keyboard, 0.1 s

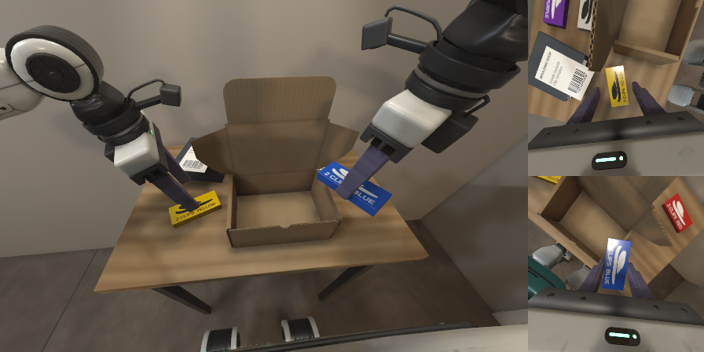R 162 237 209, -9 99 13, 78 -1 63, 51. L -172 309 246, 18 98 10, 47 0 -88, 76. Base. Head -6 47. Camera 384, 0 73 69, 100 0 0

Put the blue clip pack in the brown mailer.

R> a18 f4 w3 i1 e6 x3
